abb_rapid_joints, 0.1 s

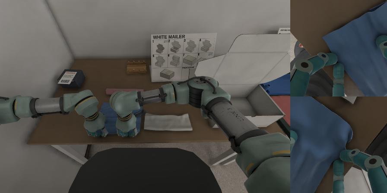R joints 73 1 -100 96 104 -98 -53, 370 85 18, -6 0 -100, -100 0 6, 50, tips 0 -77 146, 10 6 146, -10 5 147. L joints 68 49 -95 121 -140 96 45, 370 223 19, -6 0 -100, 100 0 -6, 47, tips 0 72 147, 10 -6 147, -10 -6 147. Torso joints 394. Base. Head 0 50. Camera 103 2 625, 64 0 -77, 0 -100 0
T_ROB_R: MoveAbsJ [72.6,0.7,-99.9,95.6,104.5,-98.0,-52.7], vmax, fine, tool0;
T_ROB_R: g_MoveTo 50.5;
T_ROB_R: Set_thumb [0.0,-77.1,145.8];
T_ROB_R: Set_index [9.8,5.6,146.2];
T_ROB_R: Set_middle [-9.9,5.4,146.7];
T_ROB_L: MoveAbsJ [68.5,49.4,-95.3,121.2,-139.6,96.0,44.8], vmax, fine, tool0;
T_ROB_L: g_MoveTo 47.0;
T_ROB_L: Set_thumb [0.0,71.9,146.5];
T_ROB_L: Set_index [9.9,-5.7,146.6];
T_ROB_L: Set_middle [-9.8,-5.6,146.8];
Set_torso [394.3];
Set_base [0.0,0.0,0.0];
Set_head [0.1,50.0];

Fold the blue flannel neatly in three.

T_ROB_R: MoveAbsJ [72.7,0.8,-99.5,95.2,107.5,-98.0,-53.4], vmax, fine, tool0;
T_ROB_R: g_MoveTo 50.1;
T_ROB_R: Set_thumb [0.0,-75.6,146.1];
T_ROB_R: Set_index [9.9,5.6,146.3];
T_ROB_R: Set_middle [-10.8,6.4,146.9];
T_ROB_L: MoveAbsJ [68.8,49.4,-95.2,120.8,-136.8,97.1,43.5], vmax, fine, tool0;
T_ROB_L: g_MoveTo 46.4;
T_ROB_L: Set_thumb [0.0,70.7,146.9];
T_ROB_L: Set_index [10.5,-6.2,146.1];
T_ROB_L: Set_middle [-10.4,-6.3,146.3];
Set_base [0.0,-0.1,0.0];
